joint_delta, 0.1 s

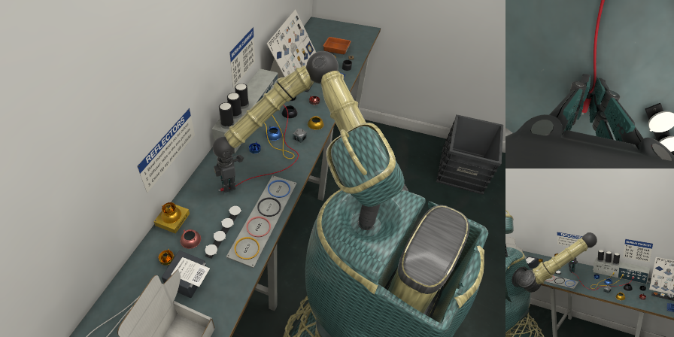R joints 125 29 42 110 -67 -55 4, 694 -122 18, 0 0 -100, -84 54 0, 11. Torso joints 524. Base. Camera -127 686 1322, 44 -53 -72, -79 -61 -5

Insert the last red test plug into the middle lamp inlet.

R502501501500503498498489 B500500500
